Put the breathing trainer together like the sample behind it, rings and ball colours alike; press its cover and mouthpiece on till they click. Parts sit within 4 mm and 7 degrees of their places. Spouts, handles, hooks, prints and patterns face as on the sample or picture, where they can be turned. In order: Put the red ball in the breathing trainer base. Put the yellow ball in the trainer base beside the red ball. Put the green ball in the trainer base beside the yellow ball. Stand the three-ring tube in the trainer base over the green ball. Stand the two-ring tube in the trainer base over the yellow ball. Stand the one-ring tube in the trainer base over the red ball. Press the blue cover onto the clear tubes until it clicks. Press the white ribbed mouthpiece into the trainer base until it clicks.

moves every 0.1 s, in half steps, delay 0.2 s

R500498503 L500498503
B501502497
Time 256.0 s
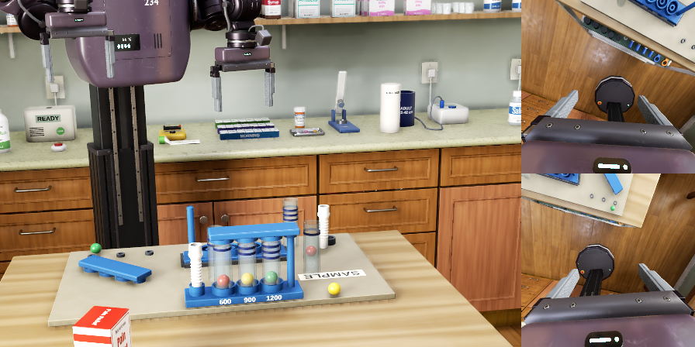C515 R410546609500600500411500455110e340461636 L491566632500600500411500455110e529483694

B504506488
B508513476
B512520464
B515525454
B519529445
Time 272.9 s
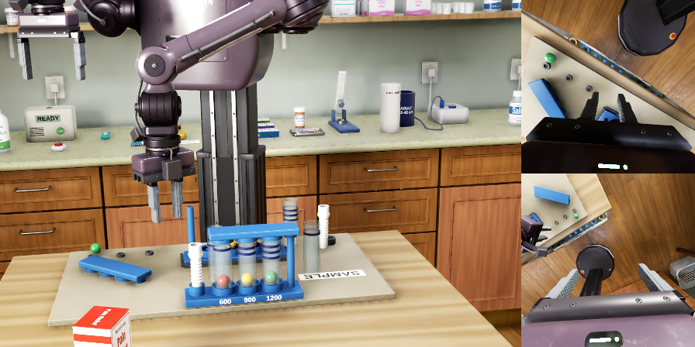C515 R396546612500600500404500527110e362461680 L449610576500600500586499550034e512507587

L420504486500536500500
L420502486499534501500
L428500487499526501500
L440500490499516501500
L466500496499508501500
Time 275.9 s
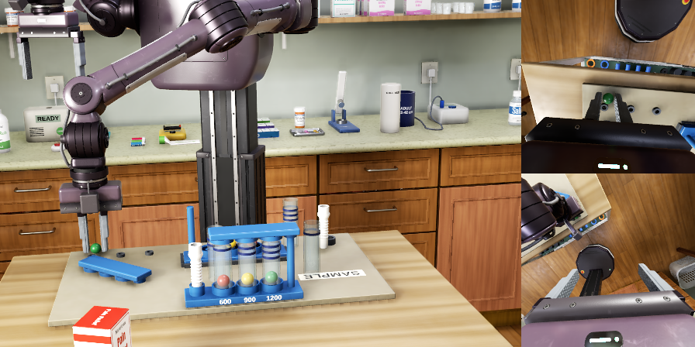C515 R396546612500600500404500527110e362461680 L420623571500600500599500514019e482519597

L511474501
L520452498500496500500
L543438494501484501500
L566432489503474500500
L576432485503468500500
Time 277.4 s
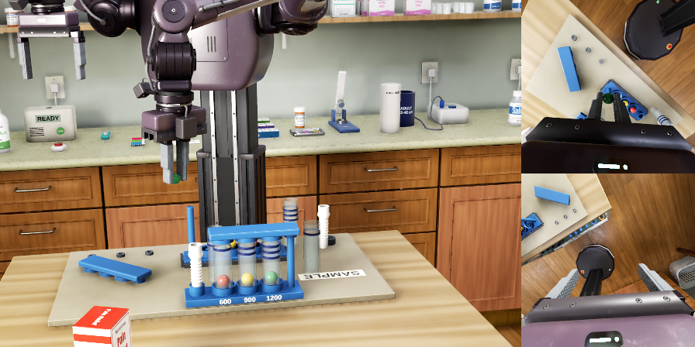C515 R396546612500600500404500527110e362461680 L465585561495600504568500573019e535494590

L534562493501472501500
L517584498503470503500
L506592500503470503500
L501580501500478503500
L500560503499490501500
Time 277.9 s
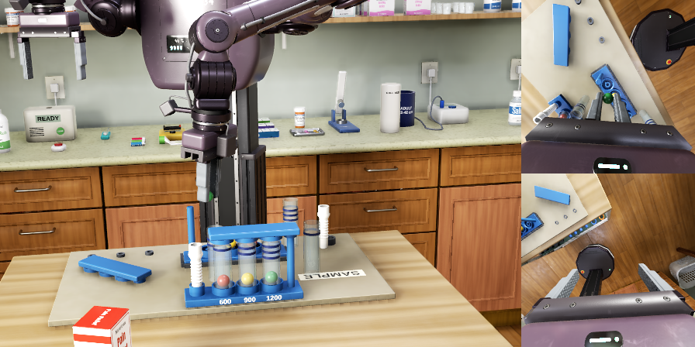C515 R396546612500600500404500527110e362461680 L475600559491599505545500589019e542505589

L500532503
hold
hold
L501498501500498500500
L501498501
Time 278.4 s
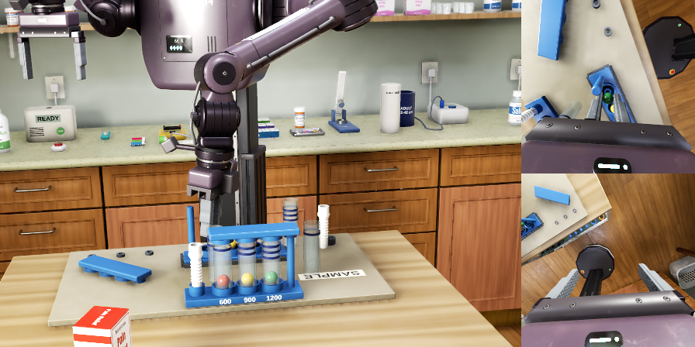C515 R396546612500600500404500527110e362461680 L475612559490599504538500592019e541510588

hold
hold
hold
L500512503
L500526503
L501528501
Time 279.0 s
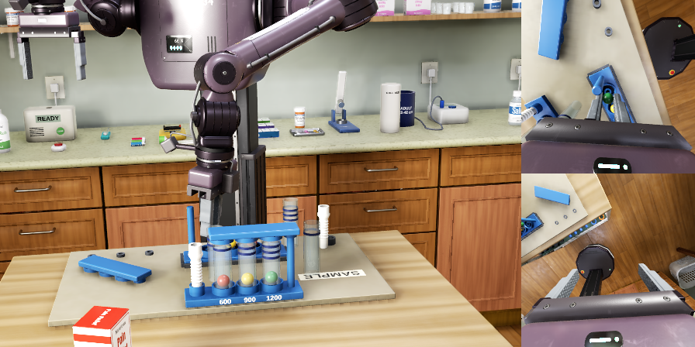C515 R396546612500600500404500527110e362461680 L475612559490599504537500593019e541510588

L501522501500500500515
L501512501
hold
L500498503
hold
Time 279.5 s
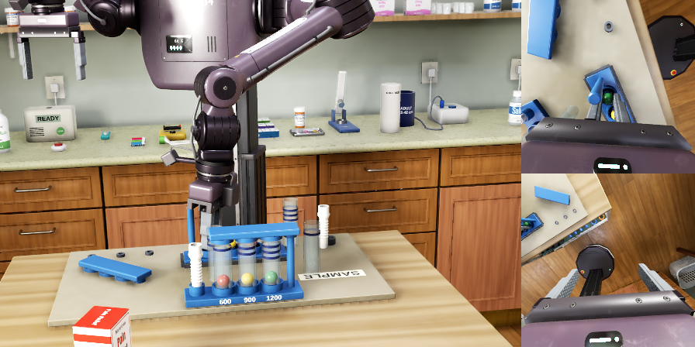C515 R396546612500600500404500527110e362461680 L475618559490599505537500593019e540513588

hold
L501494501500500500513
L503478503
L508458506499498499500
L530448516497488497500
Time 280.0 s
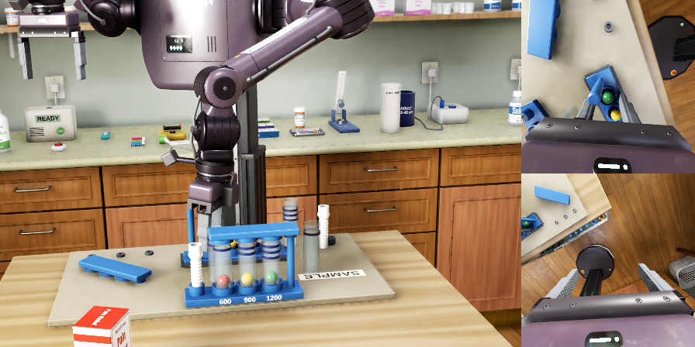C515 R396546612500600500404500527110e362461680 L475617559490599504537500593047e540512588

L553446525499476496500
L568452530499470496500
L575460532499470493500
L578466535499468493500
L578468535499468493500e562490538
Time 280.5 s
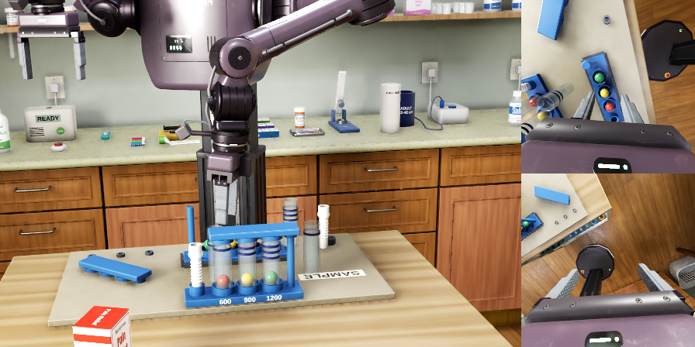C515 R396546612500600500404500527110e362461680 L487604564493600501520501598047e556507595

L577472538502468493500e559492541
L576478536502470493500e555496542
L564492531500480494500
L546502523500488497500
L522504512
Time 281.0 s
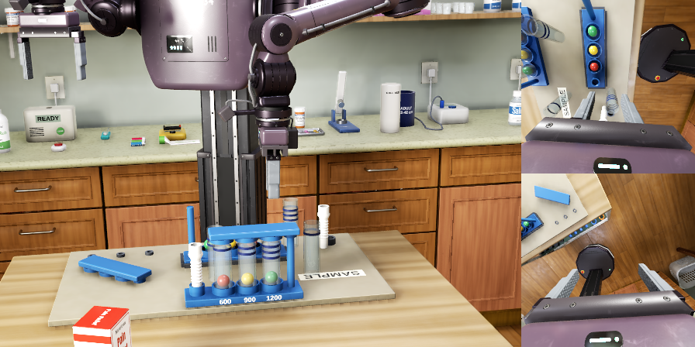C515 R396546612500600500404500527110e362461680 L509596573499600499490500600047e573506607

hold
hold
hold
hold
L501498504
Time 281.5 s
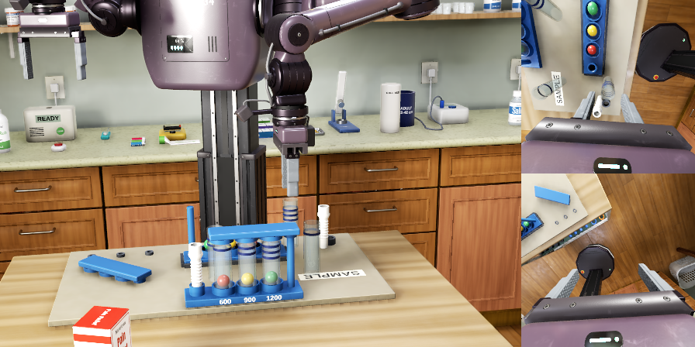C515 R396546612500600500404500527110e362461679 L513597575500600500487500599047e575507609

L501512504
L501538501
L501554501501498499500
L501554501
L499538501
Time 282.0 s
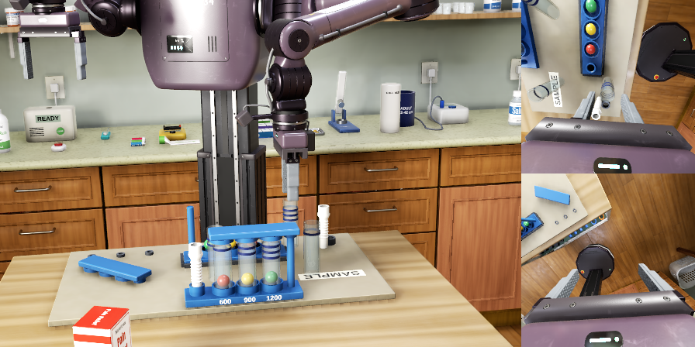C515 R396546612500600500404500527110e362461680 L513603576500600500487500599047e574509607

L500516503
hold
hold
L499498501500500500478
L499498501
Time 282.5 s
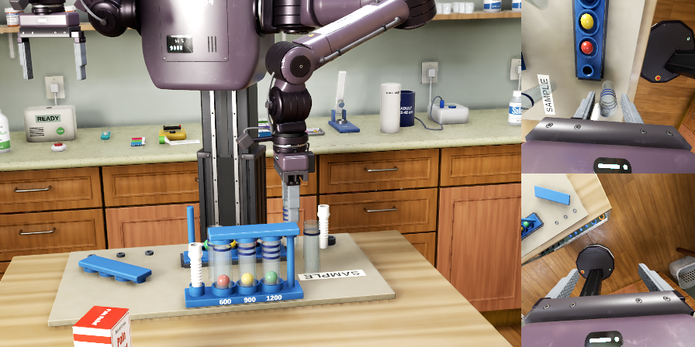C515 R396546612500600500404500527110e362461680 L513610576500600500486500599047e573511606

hold
hold
hold
hold
L499486501
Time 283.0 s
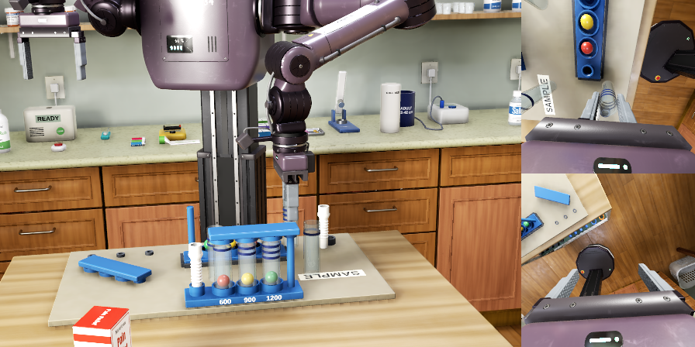C515 R396546612500600500404500527110e362461680 L513610576500600501486499599028e573511606

L497466500
L487450498e494478497
L472442490e481474485
L453446481e458470468
L431460471e434460454
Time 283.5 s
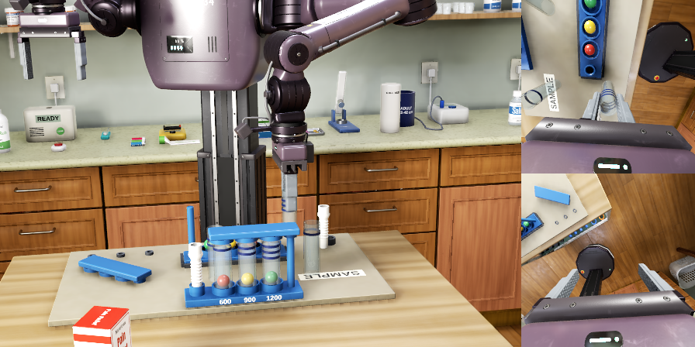C515 R396546612500600500404500527110e362461680 L511602575500600500486500599028e572507606

L418476466e420464451
L414486465
L412494466499500501500
L414500465
L426506469
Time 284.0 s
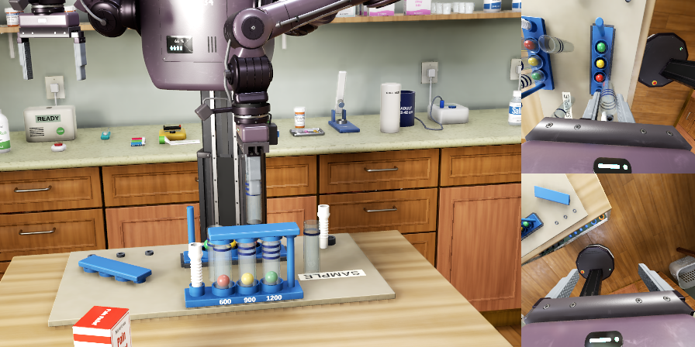C515 R396546612500600500404500527110e362461680 L491594566501600501486499599028e551500593

L444512477
L467512487
L486504496
hold
hold
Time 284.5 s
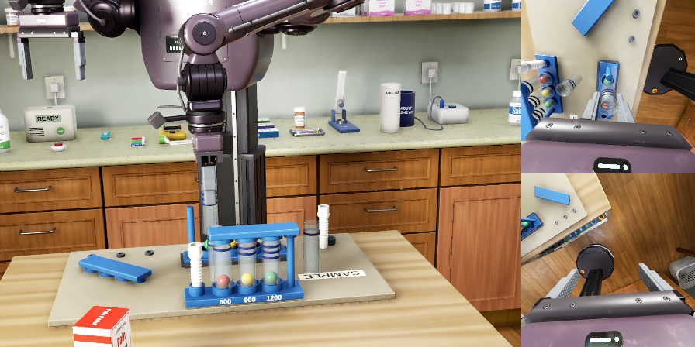C515 R396546612500600500404500527110e362461680 L475597559500600501486500599028e538502589

hold
L504514502
L504530502
L504534502
L503530500
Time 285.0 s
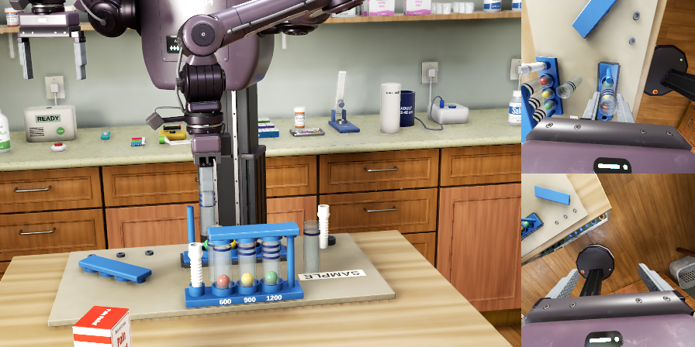C515 R396546612500600500404500527110e362461680 L475599559500600500486500599028e538504588

L501526501
L500522503499500499519e486504496
L501514504e489504497
L501502501500500500500e496504498
Le497498500
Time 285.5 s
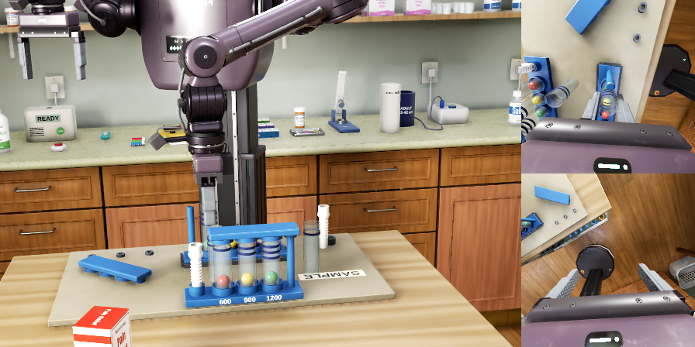C515 R396546612500600500404500527110e362461680 L475607559501600500486500599028e536506588

hold
hold
L501494504
L500472503
L501448499
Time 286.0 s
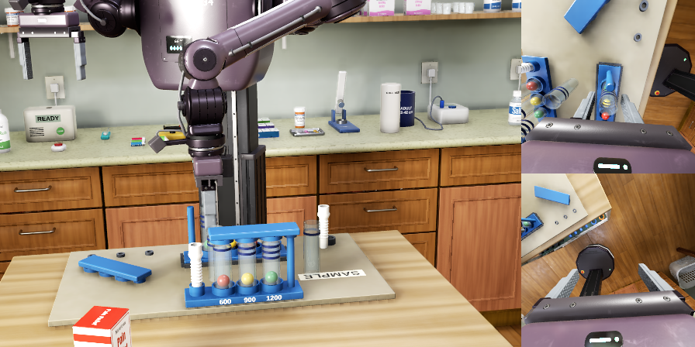C515 R396546612500600500404500527110e362461680 L475607559501600500486500599047e536506588

L505438482
L509444459
L513466428
L517492409
L518516422
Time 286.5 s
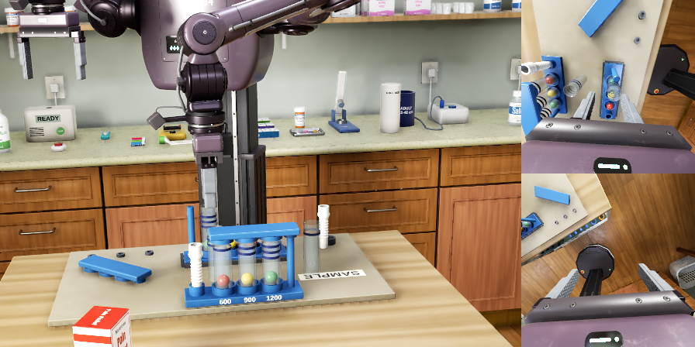C515 R396546613500600500404500527110e362461680 L477594552500600500486500599047e535500588

L511524447499500501500
L508516476
L504504496
hold
hold
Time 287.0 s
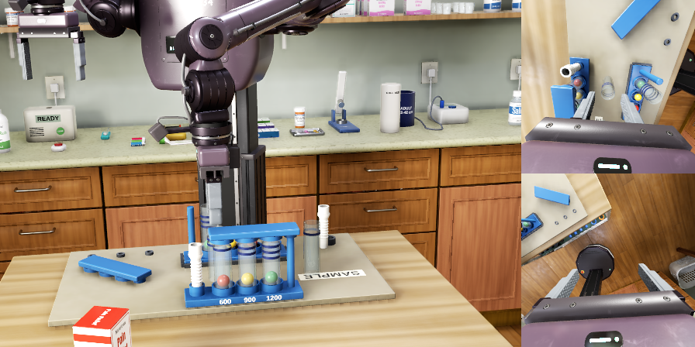C515 R396546612500600500404500527110e362461680 L480597536500600500486500599047e530504587

hold
hold
L499500501
hold
hold
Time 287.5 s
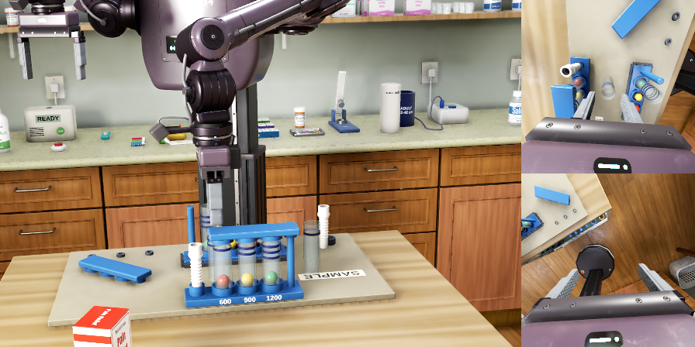C515 R396546612500600500404500527110e362461680 L480597536500600500486500599047e529504587

hold
hold
L503526503
L503550503e485526495
L503556503e485526495
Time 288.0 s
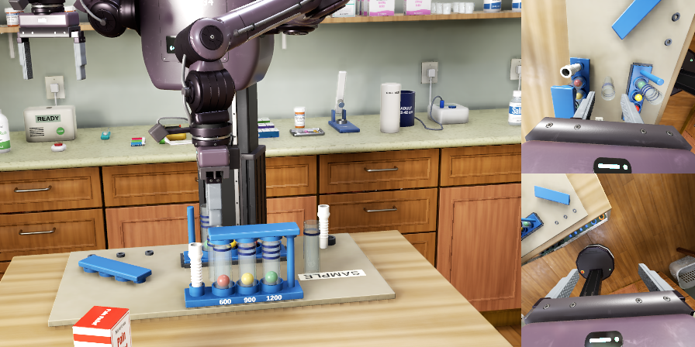C515 R396546612500600500404500527110e362461680 L479600537500600500486500599047e529505587

L501546501
L501528504
hold
hold
L501496501500500500478
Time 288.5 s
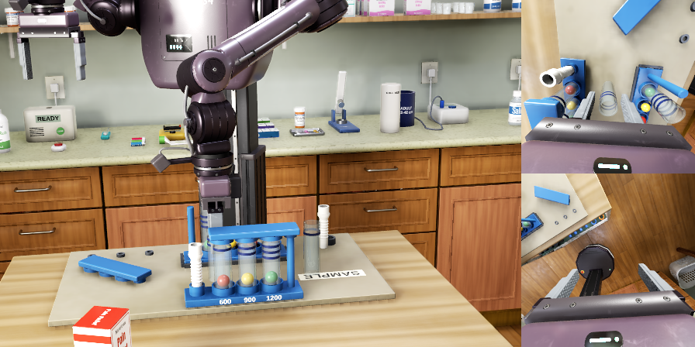C515 R396546612500600500404500527110e362461680 L480610537500600500486500599047e527510586

L501498501
hold
hold
hold
hold
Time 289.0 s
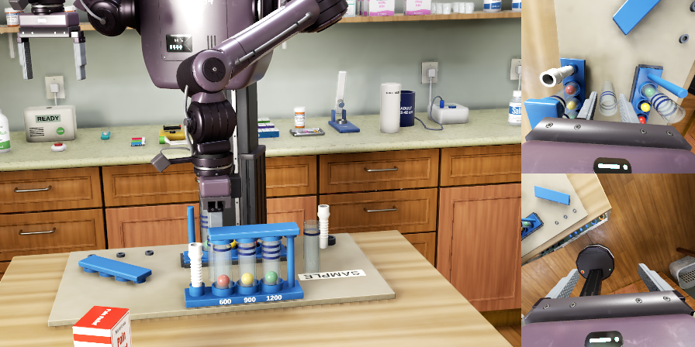C515 R396546612500600500404500527110e362461680 L480610537500600500486500599029e527510586

L501496504
L503478506
L508460512
L523452531
L539452551
L545458567
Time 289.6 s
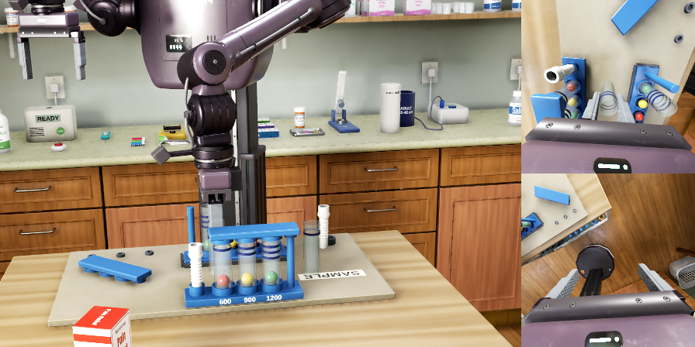C515 R396546612500600500404500527110e362461680 L481604538500600500486500599029e533506587

L540466574e567480523
L516474569e540482518
L490484558e511490506
L477500540
L476512524
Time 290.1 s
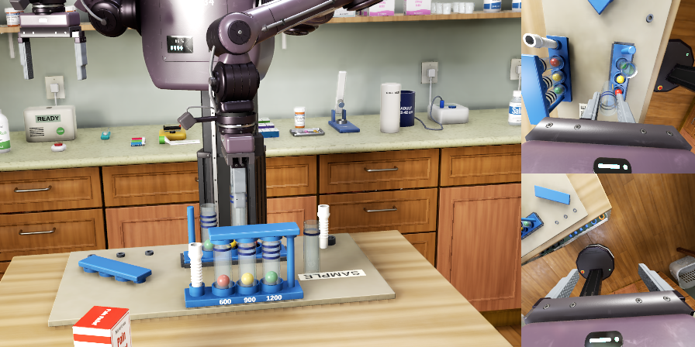C515 R396546612500600500404500527110e362461680 L489595556500600500486500599029e548500592

L487510512
L497502506
hold
hold
hold
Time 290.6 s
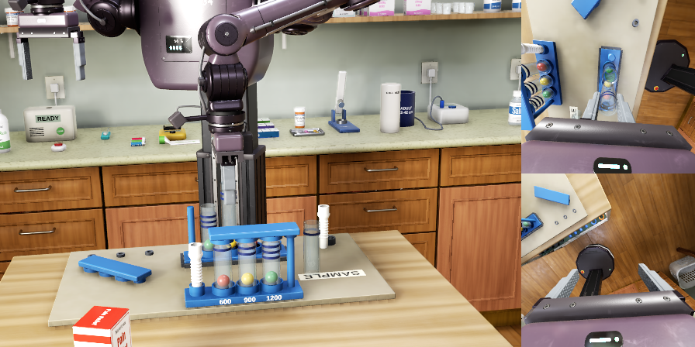C515 R396546612500600500404500527110e362461680 L485597560500600500486500599029e547501591

hold
L501514501
L501530501
L501534501
L501530501499500501500
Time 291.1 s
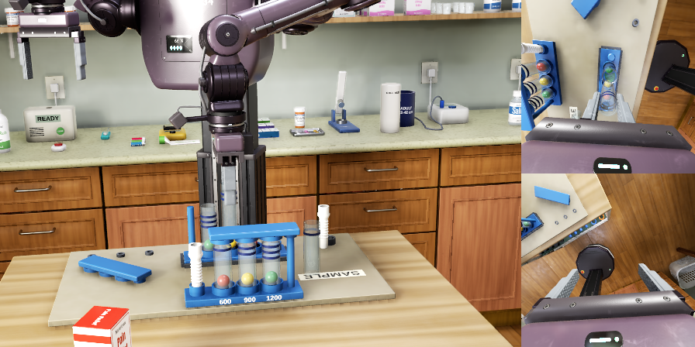C515 R396546612500600500404500527110e362461680 L485599560500600500486500599029e546503591

L501526501
L501522501500500500518
L500512503
hold
hold
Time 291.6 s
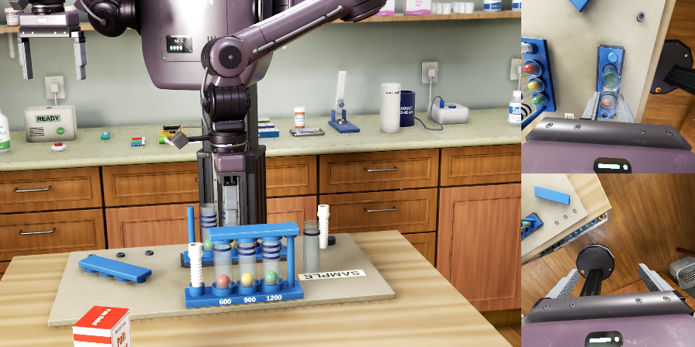C515 R396546612500600500404500527110e362461680 L485606560500600500486500599029e546506590

hold
hold
L501494501
L501476501
L501454501
L511440498e511468509
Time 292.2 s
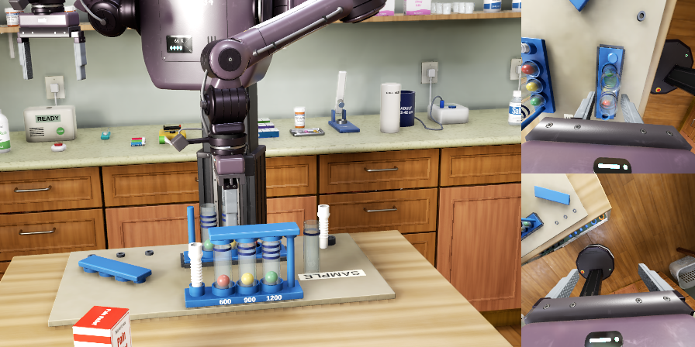C515 R396546612500600500404500527110e362461680 L485606560500600500486500599047e546505590

L526438490
L549456477
L571480465
L584500459
L586510455
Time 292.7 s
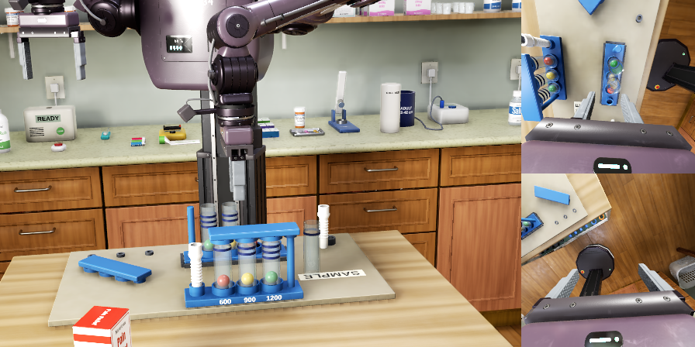C515 R396546612500600500404500527110e362461680 L493593556500600500486500599047e553500594

L586516455e521504511
L583518457
L568514465
L551510478
L527504489
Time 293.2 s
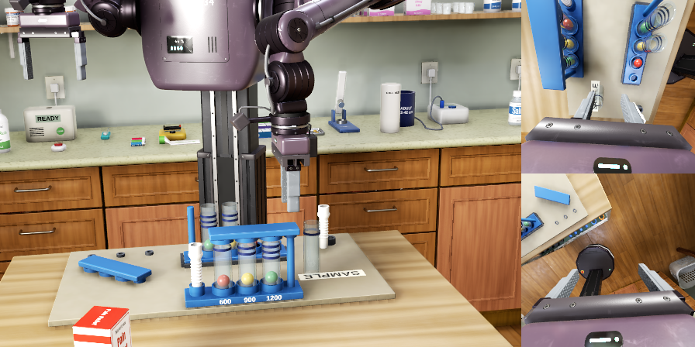C515 R396546612500600500404500527110e362461680 L516596543499600500486500599047e560502598

hold
hold
hold
hold
hold
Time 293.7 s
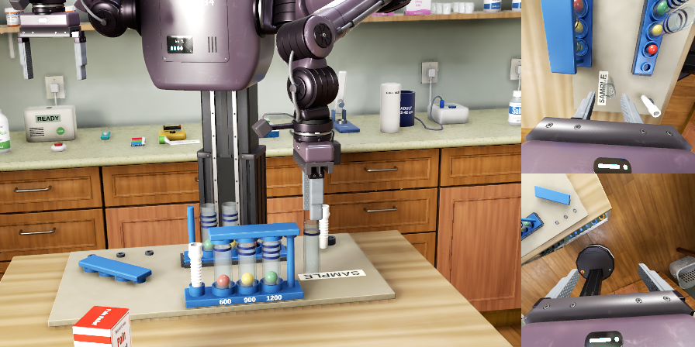C515 R396546612500600500404500527110e362461680 L521597541500600500486500599047e561502598

hold
L498496504
hold
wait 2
L500526503
L500552503
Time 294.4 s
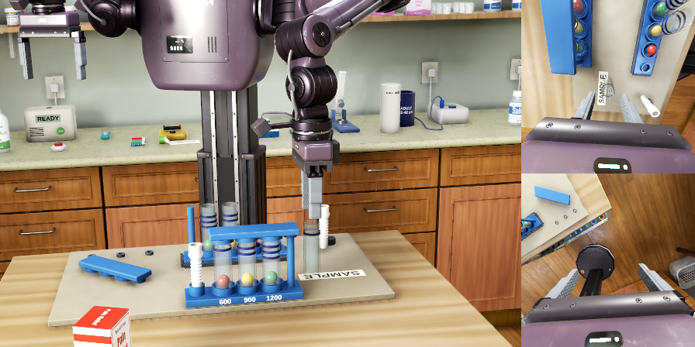C515 R396546612500600500404500527110e362461680 L521597541500600500486500599047e561502598

L499558501
L499548501
L500526503
L500506503
hold
